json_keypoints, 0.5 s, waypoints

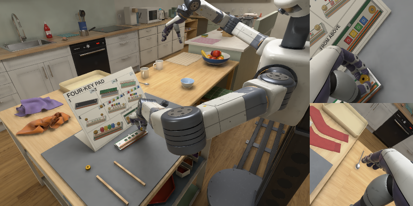R 616 -108 401, 0 0 -100, 100 0 0, 96, tips 15 -12 123, 21 106 124, 4 106 125, -13 107 122, -28 104 102. L 557 294 45, 0 0 -100, -90 44 0, 11, tips 19 -35 123, 24 -61 125, 5 -60 125, -10 -42 56, -22 -42 51. Base. Camera 99 828 633, 49 -70 -53, -83 -56 -3
{"right": {"points": [616.2, -107.6, 521.3, 558.2, -107.6, 401.4, 674.2, -107.6, 401.3], "thumb": [14.9, -12.0, 123.1], "index": [21.1, 105.6, 124.2], "middle": [3.9, 106.3, 125.3], "ring": [-12.5, 106.7, 121.6], "little": [-28.2, 104.4, 102.2]}, "left": {"points": [557.1, 293.4, 165.1, 543.5, 300.2, 45.1, 571.0, 286.8, 45.1], "thumb": [18.7, -34.9, 123.1], "index": [24.2, -61.4, 125.2], "middle": [5.5, -59.5, 124.7], "ring": [-9.8, -42.2, 56.3], "little": [-22.1, -42.0, 50.8]}, "base": [0.0, 0.0, 0.000]}

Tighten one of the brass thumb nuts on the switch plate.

{"right": {"points": [615.5, -107.9, 521.6, 557.5, -107.9, 401.6, 673.5, -107.9, 401.6]}, "left": {"points": [556.6, 292.0, 165.6, 537.0, 296.3, 45.7, 575.3, 286.8, 45.6], "thumb": [19.0, -30.4, 123.3], "index": [24.6, -66.2, 125.4], "middle": [5.1, -64.0, 124.8], "ring": [-9.9, -42.0, 56.2], "little": [-22.1, -41.0, 50.8]}}
